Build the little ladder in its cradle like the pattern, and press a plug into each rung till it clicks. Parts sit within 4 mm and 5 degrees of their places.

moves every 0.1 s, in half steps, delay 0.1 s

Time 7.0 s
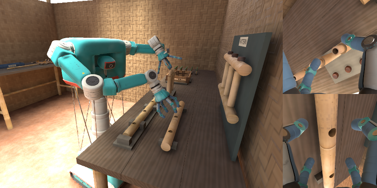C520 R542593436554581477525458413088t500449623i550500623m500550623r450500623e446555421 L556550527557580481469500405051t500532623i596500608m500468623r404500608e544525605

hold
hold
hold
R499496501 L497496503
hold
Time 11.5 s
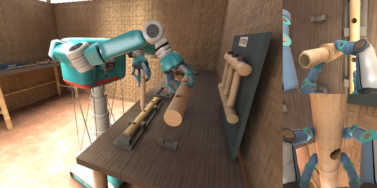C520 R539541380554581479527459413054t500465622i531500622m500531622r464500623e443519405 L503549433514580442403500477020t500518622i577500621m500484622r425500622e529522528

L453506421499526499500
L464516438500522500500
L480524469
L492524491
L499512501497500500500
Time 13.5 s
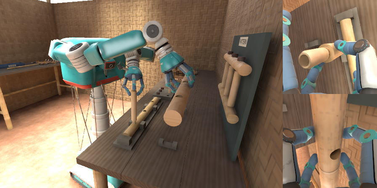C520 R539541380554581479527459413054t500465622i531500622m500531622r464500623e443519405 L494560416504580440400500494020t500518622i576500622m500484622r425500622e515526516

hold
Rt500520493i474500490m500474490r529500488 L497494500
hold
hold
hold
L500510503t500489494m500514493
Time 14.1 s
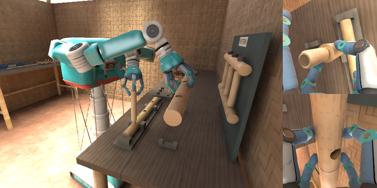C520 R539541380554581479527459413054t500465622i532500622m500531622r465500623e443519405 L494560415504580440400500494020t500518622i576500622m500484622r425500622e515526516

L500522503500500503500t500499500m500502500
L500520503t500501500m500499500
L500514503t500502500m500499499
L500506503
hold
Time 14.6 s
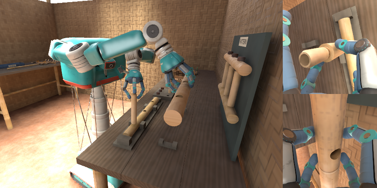C520 R540541380554581479527459413054t500465622i532500622m500531622r465500623e443519405 L494564416503580440400499494025t500520623i576500622m500482623r425500622e515529516

L499498501
hold
hold
L496476510t500504500i501500499m500495500r499500499
L497454521t500512501i510500495m500487501r490500495
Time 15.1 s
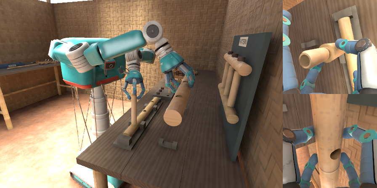C520 R539541380554581479527459413054t500465622i532500622m500531622r465500623e443519405 L494565416503580440400499494026t500521622i576500622m500482622r425500622e515529516

L504432538500498500500i512500493m500487501r488500494
L510424555500494500500i514500491m500490501r485500491e540474530
L526446574500486500500i512500492r489500492
L542476588501476501500i509500494r491500493
L551492596503472500500i505500496
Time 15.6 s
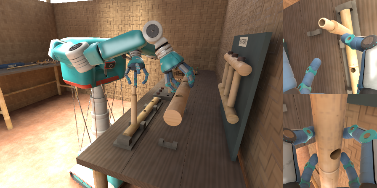C520 R539541380554581479527459413054t500465622i532500622m500531622r465500623e443519405 L498550430507580440401499486051t500533623i593500611m500468623r408500612e525523524

L553496597503472500500
L550498595501474501500i501500499r499500499
L550498595501474501500i502500498e541512568
L553498597503472500500e537510570
L551498596503472500500e533506572
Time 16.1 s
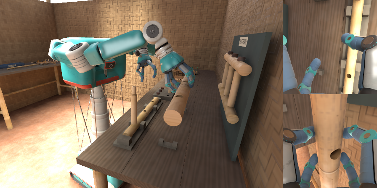C520 R539541380554581479527459413054t500465622i532500622m500531622r465500623e443519405 L513549457522581445408498461052t500533623i594500610m500468623r404500609e539525543

R497494500 L551496596501472501500
L551496596501472501500i503500497
L551498596503474500500
L552498595503474500500
L553498597501472501500i502500498
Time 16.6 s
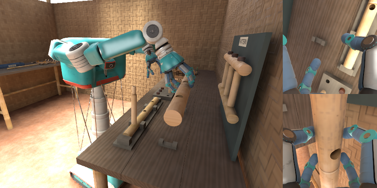C520 R539541380554581479527459413054t500465622i532500622m500531622r465500623e443519405 L528549484535581454421499439052t500533623i594500610m500468623r404500609e547525565

L551498596501472501500
L552498595503472500500
L552498595501472499500
L550498595500474500500
L550498595501474501500
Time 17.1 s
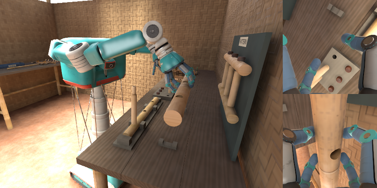C520 R539541380554581479527459413054t500465622i532500622m500531622r465500623e443519405 L544550510545582465440499420052t500533623i594500611m500468623r404500609e548524591

L552498595501472501500
L552498595501472501500
L549498592501474501500
L545496585503476500500
L534496565501482499500
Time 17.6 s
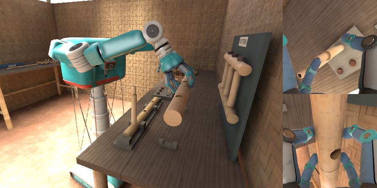C520 R539541380554581479527459413054t500465622i532500622m500531622r465500623e443519405 L558550536551583478462499407052t500533623i594500611m500468623r404500609e539518617

L524498542500488500500
L511498521500494500500
hold
hold
L497516500t500495500m500504500
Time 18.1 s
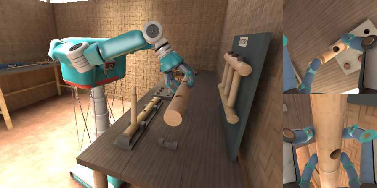C520 R539541380554581479527459413054t500465622i532500622m500531622r465500623e443519405 L563550544553583483469500405052t500533623i594500611m500468623r404500609e534513626

L497538500m500505500
L496558499t500494500
L494566500t500494500m500505500
L496560502t500494500m500505500
L499546501t500494500m500505500
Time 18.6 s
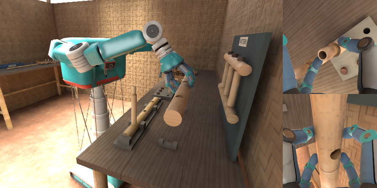C520 R539541380554581479527459413054t500465622i532500622m500531622r465500623e443519405 L562564544553583483469500405038t500525623i594500611m500474623r404500609e534519626

L499528501t500494500m500505500
L499514501t500495500m500505500
L497506500t500494500m500505500
Rm501474490r530500487 Lt500494500m500505500
Lt500496498i502500498m500505498
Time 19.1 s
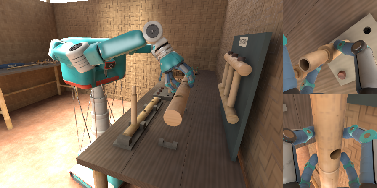C520 R539541380554581479527459413054t500465622i532500622m500532622r465500623e443519405 L562570544553583483469500405024t500517624i594500611m500479624r404500609e534523626

L499494501t500490493i500500499m500517491r503500503
L499476501t500483489i497500502m500527484r505500504
L499452501t500481488i496500503m500528482r505500504
L494424495t500482489i496500503r505500504
L488408484500502500500i497500502m500527483r505500504
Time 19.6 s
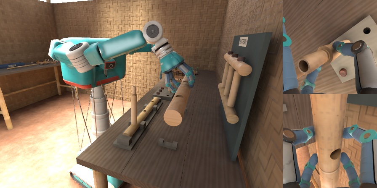C520 R539541380554581479527459413054t500465622i532500622m500532622r465500622e443519405 L562563544553583483469500405020t500515622i588500616m500481622r409500613e534521626

L473424458500514500500r506500504
L458452430500524500500r506500504
L448476414501528499500i501500499r505500503
L446490410500528497500r505500503
L445496408499528499500
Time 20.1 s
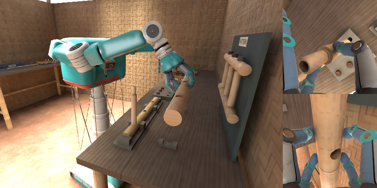C520 R539541380554581479527459413054t500465622i532500622m500532622r465500622e443519405 L552549527550583474453500412020t500515622i582500620m500481622r416500618e542520612

L442496409500528500500r504500502
L444496410500526500500
L445496408499526501500
L444496410499528501500r503500501
L444496410499528499500
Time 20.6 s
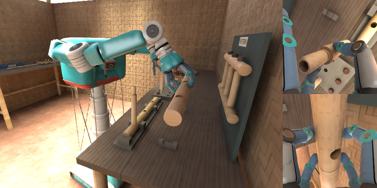C520 R539541380554581479527459413054t500465622i532500622m500532622r465500622e443519405 L537549501541583462432500427020t500515622i581500620m500481622r421500621e548525585

Ri474501490m501474490r529501487 L445496408499528499500
Ri474501490m501474490r529501487 L445496408500528500500r502500501
Ri474501490m501474490r529501487 L445496408500528500500
Ri474501490m501474490r529501487 L444496410499528499500
Ri474501490m501474490r529501487 L444496410499528499500
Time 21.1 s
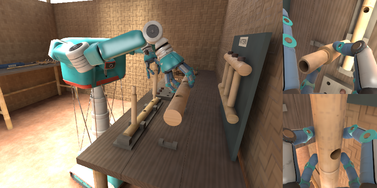C520 R539541380554581479527459413054t500465622i532500622m500532622r465500622e443519405 L522549474530583452415500447020t500515622i581500620m500481622r425500622e546525559

Ri474501491m501474491r529501488 L445496411500528500500
Ri474501491m501474491r529501488 L450502418500526500500
Ri474501490m502474490r529501488 L453512426499524501500
Ri474501490m502474490r529501488 L469522454497514500500
Ri474501490m502474490r529501488 L486526482
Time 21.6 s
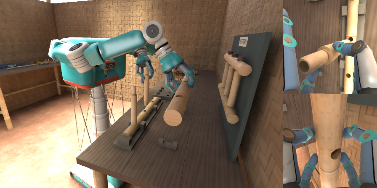C520 R539541380554581479527459413054t500465622i532500623m500532623r465500622e443519405 L509551451517583447405500469020t500515622i581500620m500481622r425500622e537524540

Ri474501490m502474490r529501488 L497518497
Ri474501490m502474490r529501488 L499504501500500500500
Ri474501490m502474490r529501488
Ri474501490m502474490r529501488
Ri474501490m502474490r529501488 L497498503
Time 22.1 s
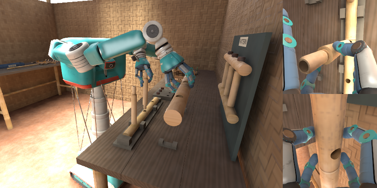C520 R539541380554581479527459413054t500465622i532500623m500532623r465500622e443519405 L508555450518583446405500470020t500515622i581500620m500481622r425500622e536526538

Ri474501490m502474490r529501488 L497504503
Ri474501490m502474490r529501488 L498510506
Ri474501490m502474490r529501488 L499512504
Ri474501490m502474490r529501488 L499510501
Ri474501490m502474490r529501488 L497512500
